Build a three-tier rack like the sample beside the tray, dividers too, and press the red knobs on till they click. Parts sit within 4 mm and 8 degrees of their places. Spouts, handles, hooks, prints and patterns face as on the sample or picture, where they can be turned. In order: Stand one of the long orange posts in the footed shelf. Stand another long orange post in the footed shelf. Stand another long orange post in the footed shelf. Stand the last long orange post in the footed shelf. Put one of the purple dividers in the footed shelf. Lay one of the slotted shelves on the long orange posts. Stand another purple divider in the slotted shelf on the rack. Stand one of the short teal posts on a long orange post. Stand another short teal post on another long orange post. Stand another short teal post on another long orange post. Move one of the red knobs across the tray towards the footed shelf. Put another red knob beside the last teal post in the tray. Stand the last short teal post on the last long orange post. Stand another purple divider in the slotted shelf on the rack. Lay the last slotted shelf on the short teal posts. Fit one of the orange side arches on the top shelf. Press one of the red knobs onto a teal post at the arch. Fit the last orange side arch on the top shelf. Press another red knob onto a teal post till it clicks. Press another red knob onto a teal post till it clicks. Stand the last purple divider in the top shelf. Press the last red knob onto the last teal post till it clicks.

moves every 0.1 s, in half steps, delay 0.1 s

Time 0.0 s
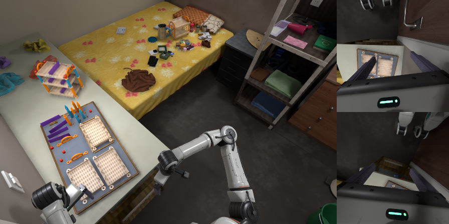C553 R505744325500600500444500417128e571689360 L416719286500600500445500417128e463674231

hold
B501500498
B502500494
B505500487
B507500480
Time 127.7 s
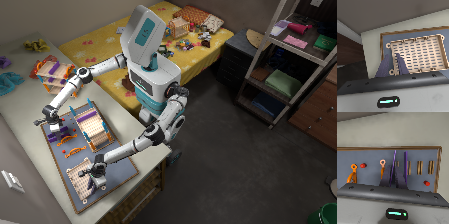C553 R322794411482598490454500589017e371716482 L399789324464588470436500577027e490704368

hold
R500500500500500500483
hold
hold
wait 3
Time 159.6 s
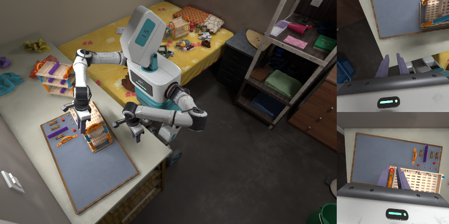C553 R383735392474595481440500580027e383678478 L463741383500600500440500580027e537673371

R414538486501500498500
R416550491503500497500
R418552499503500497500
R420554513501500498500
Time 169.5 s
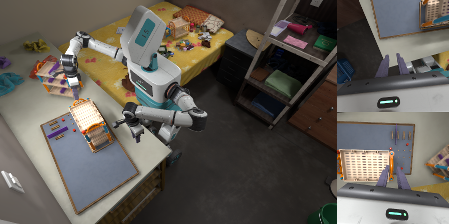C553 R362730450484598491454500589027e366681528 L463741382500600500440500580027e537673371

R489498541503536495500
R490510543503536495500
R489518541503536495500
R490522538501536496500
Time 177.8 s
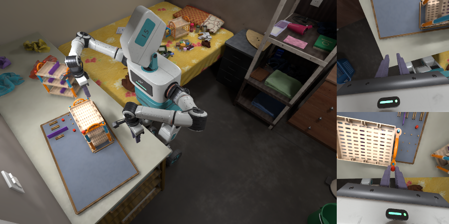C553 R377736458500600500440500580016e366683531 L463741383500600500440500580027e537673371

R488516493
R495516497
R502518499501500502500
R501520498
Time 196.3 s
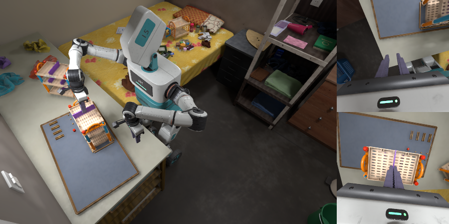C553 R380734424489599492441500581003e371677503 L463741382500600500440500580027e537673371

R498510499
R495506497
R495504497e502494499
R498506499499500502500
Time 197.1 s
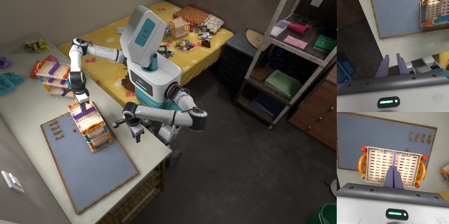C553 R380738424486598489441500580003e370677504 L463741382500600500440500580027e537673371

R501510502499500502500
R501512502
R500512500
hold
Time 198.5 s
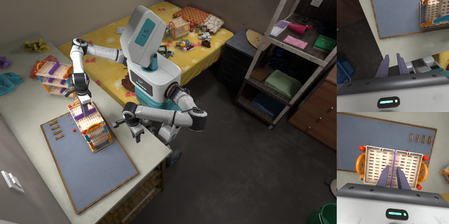C553 R380741424483598488441500580028e370678504 L463741383500600500440500580027e537673371

R495450497501502498500
R485432490504506493500
R464442475507508490500
R438478460511510486500
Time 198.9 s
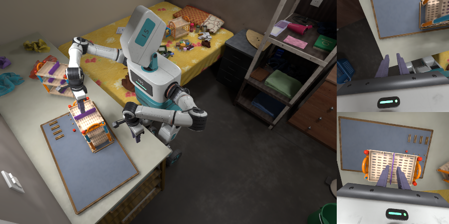C553 R377729423486599490443500582028e371675503 L463741383500600500440500580027e537673371

R416512456510512485500
R407532467508514485500
R405540490509512487500
R408542519509512487500
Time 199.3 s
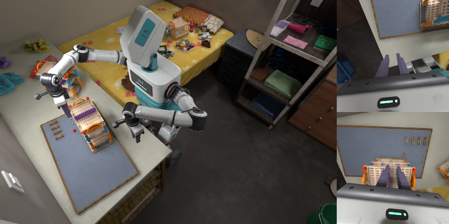C553 R360731415498600499451500587028e375679490 L463741382500600500440500580027e537672371

R413546538507512488500
R421556550507512488500
R439570547506512486500
R466588533506512486500
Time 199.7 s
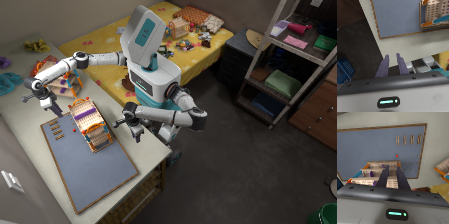C553 R342742424510599504459500591028e374687485 L463741383500600500440500580027e537673371

R487602520505508490500
R499608511503504497500
R504608507
R508608506
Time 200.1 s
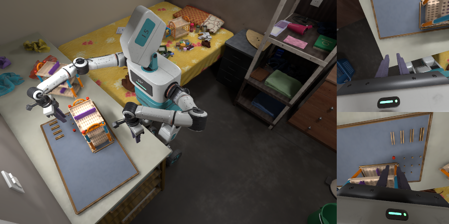C553 R340765428516598507463500593028e370699486 L463741382500600500440500580027e537673371

R507602504
R506588505
R505570503
R502550501
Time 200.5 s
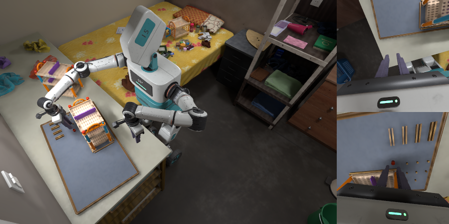C553 R341786429516598507463500593028e368709489 L463741382500600500440500580027e537673371

R501530502
hold
R500502500
hold
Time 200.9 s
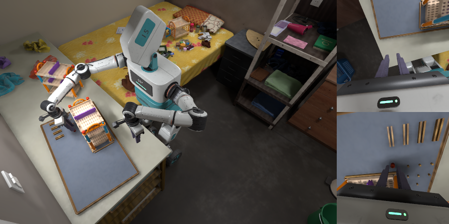C553 R342791429516599506463500593028e368712489 L463741382500600500440500580027e537673371

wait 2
R499512498
R499524498
R500526500
R500520500
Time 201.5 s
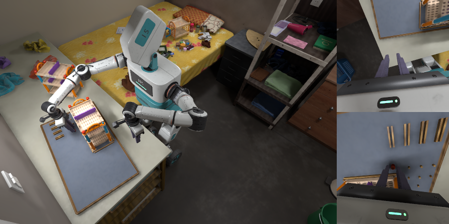C553 R341795429516598506463500593028e368714489 L463741382500600500440500580027e537673371

R500510500
hold
hold
R500500500500500500473
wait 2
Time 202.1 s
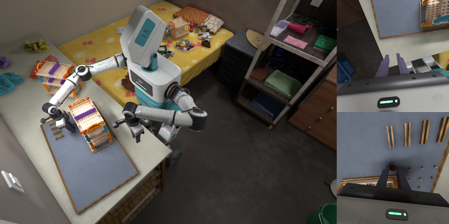C553 R341796429516598506463500593028e368715488 L463741383500600500440500580027e537673371

hold
hold
hold
R500490500
R500470500
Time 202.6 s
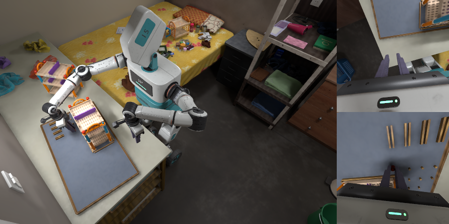C553 R341796429516598506463500593016e368715488 L463741382500600500440500580027e537673371

R500446500
R500426500e497456505 Le500500500
R500412500
R500402500
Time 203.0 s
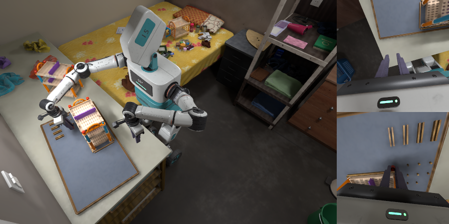C553 R341786429516599506463500593016e367709490 L463741383500600500440500580027e537673371

R501396502
R501396502
R502396499
R502398499
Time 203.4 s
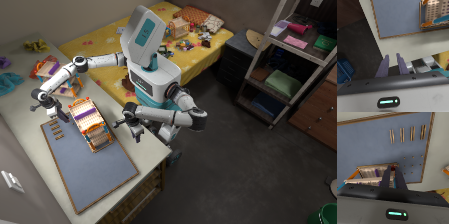C553 R341764429516599506463500593016e368698490 L463741383500600500440500580027e537673371

R502398499
R504398499502498499500
R522406496502496499500
R550422487500492500500
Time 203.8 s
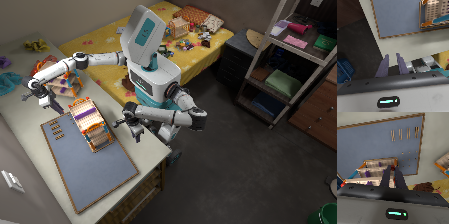C553 R342741429516598506463500593016e373689485 L463741383500600500440500580027e537673371

R574444482500490500500
R590464480500490500500
R597478476499490498500
R599488475499490498500
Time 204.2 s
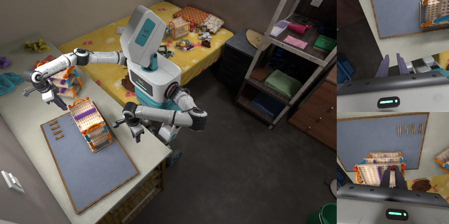C553 R356728425515599508457499590016e375682487 L463741383500600500440500580027e537673371

R601494474499492498500e510484497
R601496474499492498500
R601496476501490498500
R601498474501490498500
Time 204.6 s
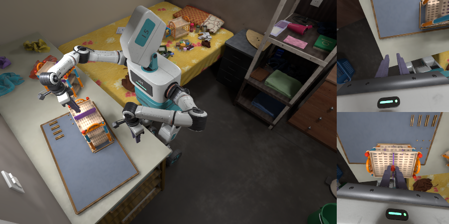C553 R378726420514599508451500587016e377678487 L463741383500600500440500580027e537673371

R599502475499490498500
R599510475499490498500
R587522478500492500500
R570534484500494500500
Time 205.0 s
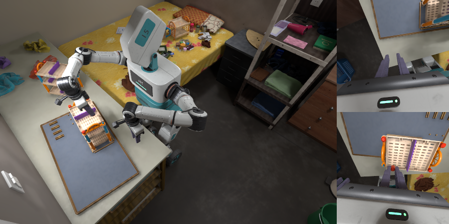C553 R400727415514598510444500583016e382677481 L463741383500600500440500580027e537673371

R545538489499494498500
R521536494
R508526498499498498500
hold
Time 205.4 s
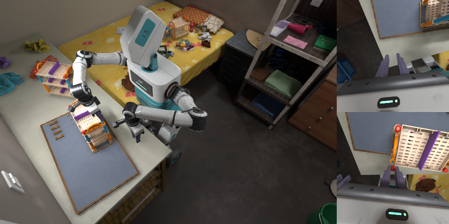C553 R411734412514598511441500581016e383679477 L463741382500600500440500580027e537673371

R500502500
hold
hold
hold
R492506494
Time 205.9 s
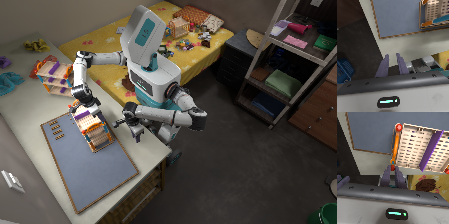C553 R411736412514598511440500580016e383680477 L463741382500600500440500580027e537673371

R486512489
R489516491
R497516497499500502500
R500518500
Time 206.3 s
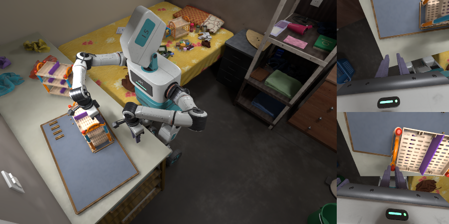C553 R409738410514598511440500580016e383681476 L463741382500600500440500580027e537673371

R500522500
R500522500
R500526500
R500536500
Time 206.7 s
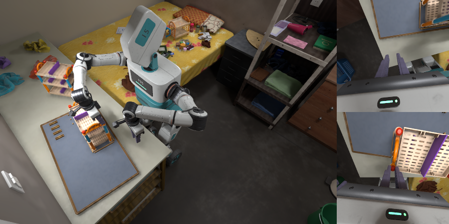C553 R409740410514599510440500580015e382682476 L463740383500600500440500580027e537673371

R498542501
R498542501
R498540501
R498522501
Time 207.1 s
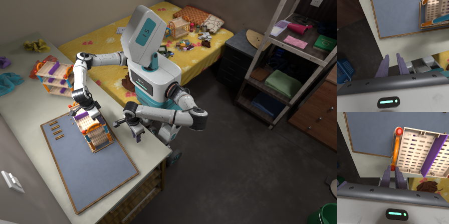C553 R410741410514599509440501580015e382683476 L463741383500600499440500580027e537673371

R498506501
R498502501
hold
hold
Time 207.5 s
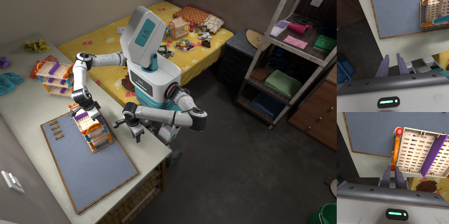C553 R409741410514599510440500580015e382682476 L463741382500600500440500580027e537673371

hold
R500502500500500500522
hold
hold
hold
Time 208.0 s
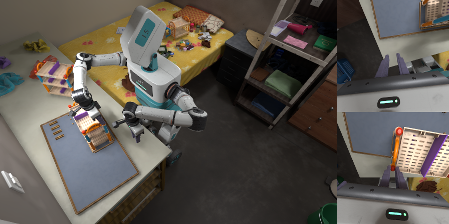C553 R409741410514599510440500580028e382682476 L463741383500600500440500580027e537673371

R500498500
R500480500
R499460502
R499444519
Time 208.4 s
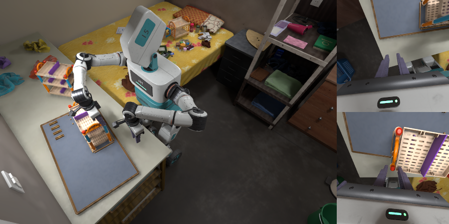C553 R409739410514599510440500580037e382682476 L463741382500600500440500580027e537673371

R497440540499500502500
R493458569495500506500e473466564
R494482592495500506500e460476585
R494504602497500505500e456490592
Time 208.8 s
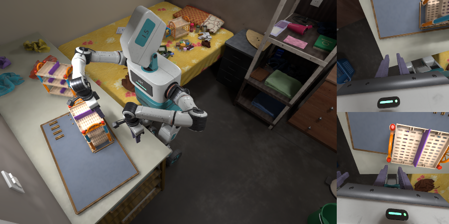C553 R409728419511599508440500580037e380675484 L463741382500600500440500580027e537673371

R494516602497500505500
R494522600497500505500
R494524602497500505500
R494526602499500504500
